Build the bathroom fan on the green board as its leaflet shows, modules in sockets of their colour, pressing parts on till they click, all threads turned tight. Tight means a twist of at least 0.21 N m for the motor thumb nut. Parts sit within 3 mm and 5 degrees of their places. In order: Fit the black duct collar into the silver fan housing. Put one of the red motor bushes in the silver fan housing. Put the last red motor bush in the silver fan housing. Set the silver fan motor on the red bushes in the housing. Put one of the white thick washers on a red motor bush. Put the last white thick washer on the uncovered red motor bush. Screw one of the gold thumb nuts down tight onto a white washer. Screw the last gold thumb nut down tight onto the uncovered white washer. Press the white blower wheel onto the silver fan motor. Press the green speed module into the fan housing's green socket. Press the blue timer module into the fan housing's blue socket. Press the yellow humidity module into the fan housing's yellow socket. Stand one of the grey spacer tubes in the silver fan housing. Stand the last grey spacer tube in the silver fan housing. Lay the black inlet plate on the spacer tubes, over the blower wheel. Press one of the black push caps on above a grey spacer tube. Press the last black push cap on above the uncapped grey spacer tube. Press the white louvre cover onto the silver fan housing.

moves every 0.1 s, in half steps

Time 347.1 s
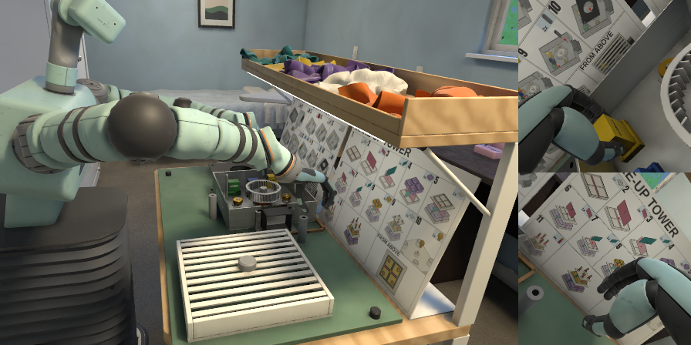C522 R536595436523597507593476527033t513517604i517562605m504562605e461535370 L516617525499600501403499475028t511481604i515440605m503440605e436573566

L497510499
L496512502
L496512502
L496514502
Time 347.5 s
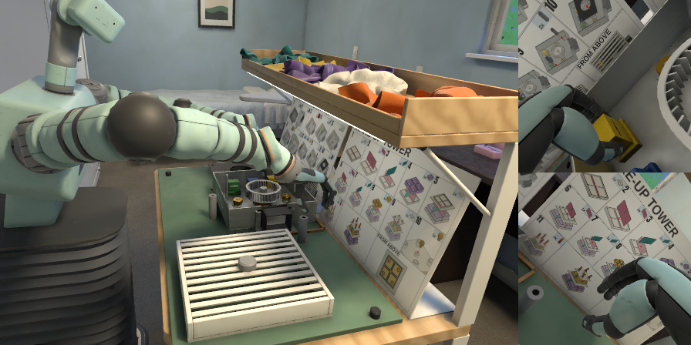C522 R536595436523597507593476527033t513517604i517562605m504562605e461535370 L516618525499600501403499475027t511481604i515441605m503440605e435573566

L496516502
L496520502
L497522504
L496516502t506465485m501513495
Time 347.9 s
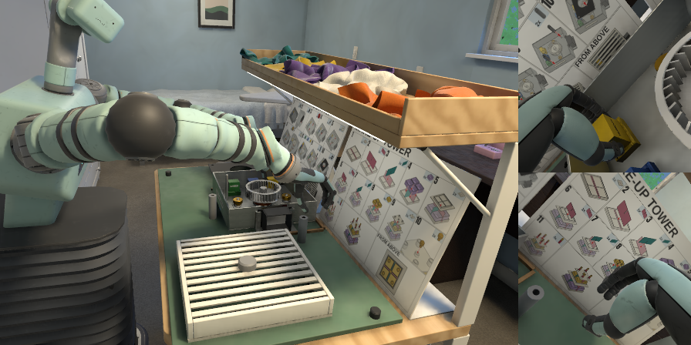C522 R536595436523597507593476527033t513517604i517562605m504562605e461535371 L516619525499600501403499475027t511481604i515441605m503440605e435574566

hold
hold
L498512501t502481495i501512497m500507498
L498508501t499500500i500500501m500500501
L496504502t500501500i500499500m500499500
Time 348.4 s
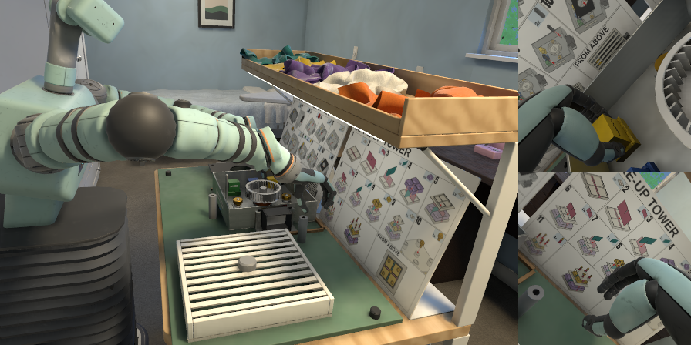C522 R536595436523597507593476527033t513517604i517562605m504562605e461535371 L516620525499600501403499475030t511482604i516439605m503439605e436574566

L496500502t500501500i499498500m500498500
L496490500t500501500m500498500
L496482500t500501500i500497500m500497500
L496466500t501507500i501494500m500494500
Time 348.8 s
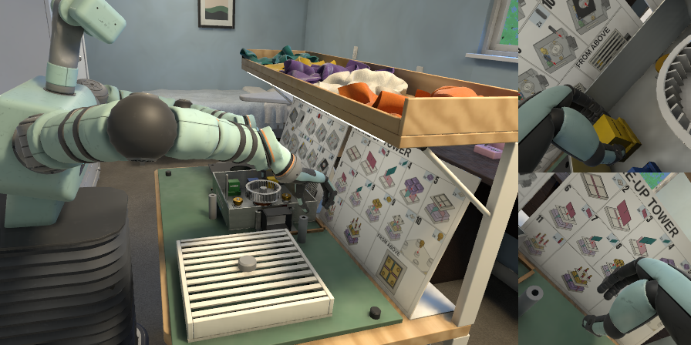C522 R537595436523597507593476527033t513517604i517562605m504562605e461535370 L516618525498600500403499475035t511484604i515437605m503436605e435574566

L495452498t501505500i502494500m500496500
L488444490500510500500t502503500i502497500m500498500
L477444478500522500500t501500500i502501500
L457460457500542500500
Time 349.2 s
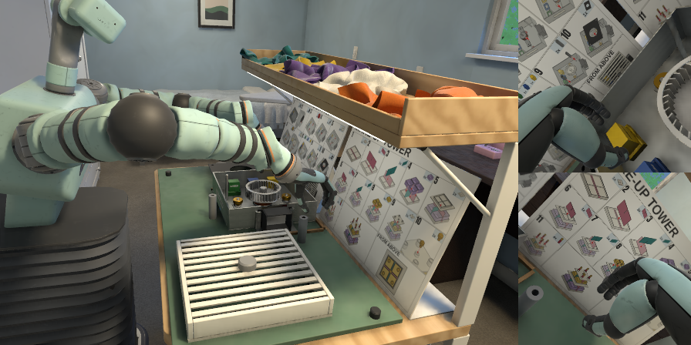C522 R537595436523597507593476527033t513517604i517562605m504562605e461535370 L513607521499600501401499487042t512488604i517433605m503433605e435569568

L440476437500560500500
L431488428498568501500
L430496426498570501500
L430498426498570501500
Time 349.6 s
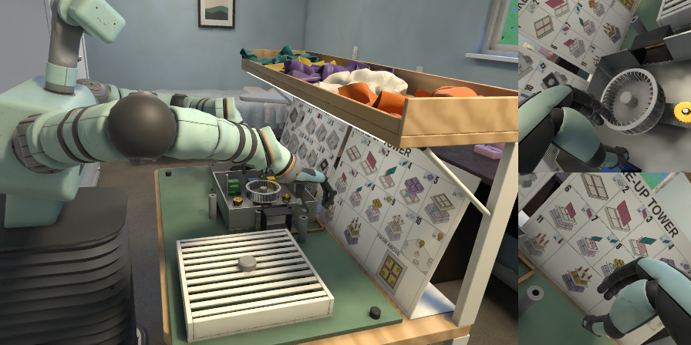C522 R536595436523597507593476527033t513517604i517562605m504562605e461535370 L498605505500600501407499537042t512488604i518434605m503433605e432570572

L429498424498570501500
L429498424498572501500
L430500426498572501500
L430500426498570501500
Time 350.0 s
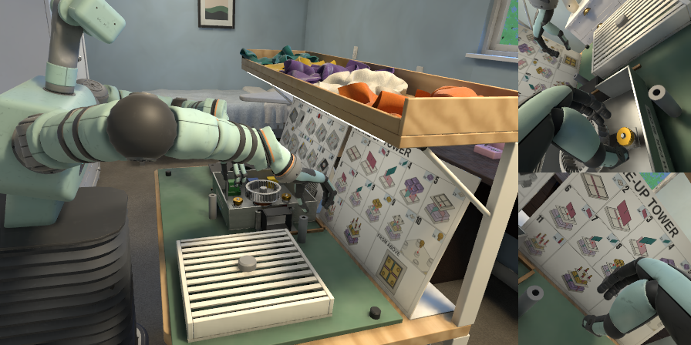C522 R536595436523597507593476527033t513517604i517562605m504562605e461535370 L483605489501600501439500579042t512488604i518434605m503433605e432574571

L434498429498566501500
L446498440499556503500
L459498456499542503500
L476498476498522501500
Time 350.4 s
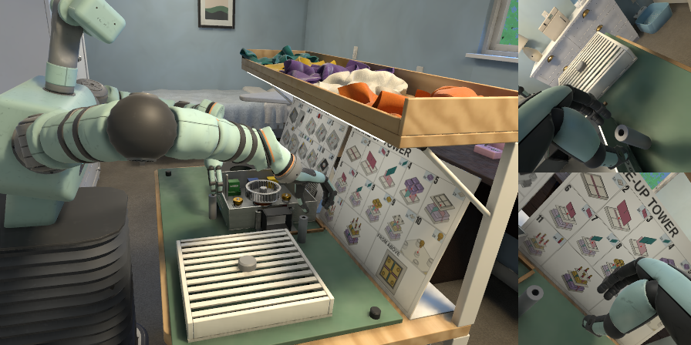C522 R537595436523597507593476527033t513517604i517562605m504562605e461535370 L473605478501600501471499596042t512488604i518434605m503433605e436575565

hold
hold
L496498502498500501500
hold
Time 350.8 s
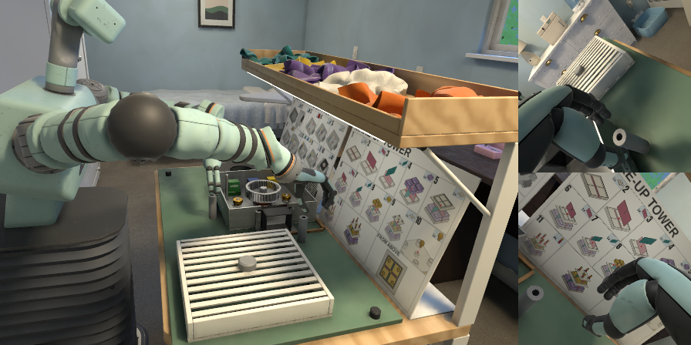C522 R537595436523597507593476527033t513517604i517562605m504562605e461535370 L472605478500600500472500596042t512488604i518434605m503433605e436576564

L498500501
L499512503
L497526504
L496530502
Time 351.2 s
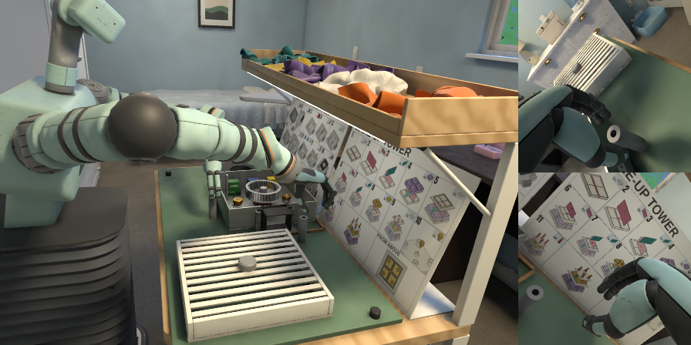C522 R537595436523597507593476527033t513517604i517562605m504562605e461535370 L472609478500600500472500596042t512488604i518434605m503433605e435578564

L498528501
L498514501
hold
L496498502
hold
Lt501497500i500503500m500503500
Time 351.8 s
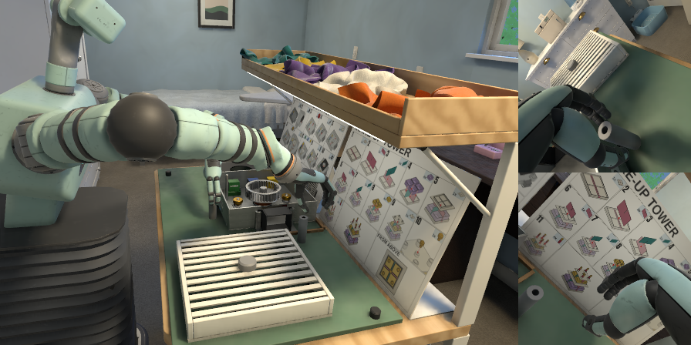C522 R537595436523597507593476527033t513517604i517562605m504562605e461535370 L472613478500600500472500596042t512488604i518434605m503433605e434581564

Lt501491500i500508500m500508500
Lt500488500i500512500m500512500
Lt500489500i500512500m500512500
Lt500490500i500505500m500505500
